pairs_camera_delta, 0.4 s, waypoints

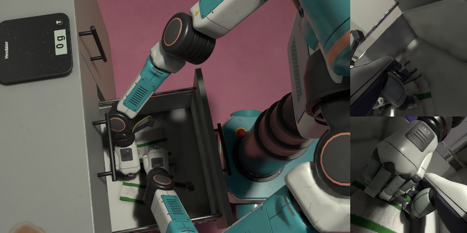R -129 162 1144, -1 33 94, 13 94 -33, 0, tips 15 37 122, 21 52 120, 3 50 123, -13 48 119, -28 50 106. L -42 158 1143, -1 32 95, 11 94 -32, 49, tips 15 -15 122, 21 -79 123, 4 -79 123, -13 -80 119, -27 -81 106. Camera 1497, 0 -32 -95

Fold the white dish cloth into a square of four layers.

R: position x=+2 y=-1 z=+4 rotation rx=+0.3 ry=+0.2 rz=-0.3 grip=+1 thumb thumb_x=+7 thumb_y=+39 thumb_z=-25 index index_x=-2 index_y=-23 index_z=-12 middle middle_x=+2 middle_y=-14 middle_z=-8 ring ring_x=+0 ring_y=+1 ring_z=+0 little little_x=+0 little_y=+1 little_z=+0 | L: position x=+0 y=+4 z=+5 rotation rx=-0.2 ry=+0.6 rz=+1.9 grip=+1 thumb thumb_x=+0 thumb_y=+0 thumb_z=+0 index index_x=+0 index_y=-3 index_z=+0 middle middle_x=+0 middle_y=+0 middle_z=+0 ring ring_x=+0 ring_y=+0 ring_z=+0 little little_x=+0 little_y=-1 little_z=+0
